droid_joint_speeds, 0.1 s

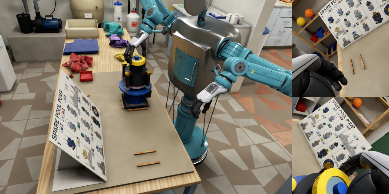R joints 149 14 -117 108 94 -61 87, 490 -15 285, 0 0 -100, 100 8 0, 76, tips 13 0 124, 25 91 125, 8 91 125. L joints 135 94 -109 129 77 -74 37, 432 391 214, 0 0 -100, -100 0 0, 31, tips 15 -24 124, 24 -70 126, 6 -70 125. Torso joints 245. Base. Camera 995 765 735, -48 -65 -59, -83 56 7

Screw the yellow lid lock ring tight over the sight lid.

[0.00, -0.08, -0.02, -0.03, 0.01, -0.06, 0.17, 0.36, 0.000, 0.000, 0.000, 0.000, 0.000, 0.000, 0.000, 0.000, 0.000, 0.00, -0.01, 0.00, -0.01, 0.00, 0.00, 0.00, 0.68, 0.000, 0.000, 0.000, 0.000, 0.000, 0.000, 0.000, 0.000, 0.000, 0.000, 0.000, 0.000, 0.00]
